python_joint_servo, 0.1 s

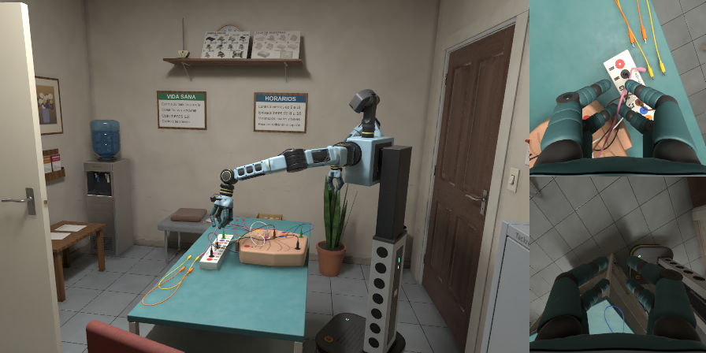R joints -37 132 9 124 -81 48 50, 372 -320 191, -2 -10 -99, -100 0 2, 24, tips 18 -20 131, 19 20 131, -19 20 131, -19 -20 131. L joints 89 74 -111 54 -94 67 -13, 429 692 185, -1 29 -96, 100 4 0, 17, tips 19 17 131, 19 -17 131, -19 -5 128, -19 5 128. Torso joints 827. Base. Camera -616 1716 693, 60 -77 -19, -79 -62 2
right.servo_j([-0.653, 2.310, 0.151, 2.170, -1.422, 0.845, 0.869])
right.gripper.move(0.024)
right.move_thumb(0.018, -0.020, 0.131)
right.move_index(0.019, 0.020, 0.131)
right.move_middle(-0.019, 0.020, 0.131)
right.move_ring(-0.019, -0.020, 0.131)
left.servo_j([1.557, 1.297, -1.940, 0.950, -1.649, 1.172, -0.233])
left.gripper.move(0.017)
left.move_thumb(0.019, 0.017, 0.131)
left.move_index(0.019, -0.017, 0.131)
left.move_middle(-0.019, -0.005, 0.128)
left.move_ring(-0.019, 0.005, 0.128)
torso.move(0.827)
base.move(0.000, 0.000, 0.000)

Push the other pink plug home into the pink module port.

right.gripper.move(0.023)
left.servo_j([1.622, 1.328, -1.917, 0.990, -1.696, 1.248, -0.234])
left.move_middle(-0.019, 0.013, 0.117)
left.move_ring(-0.019, -0.013, 0.117)
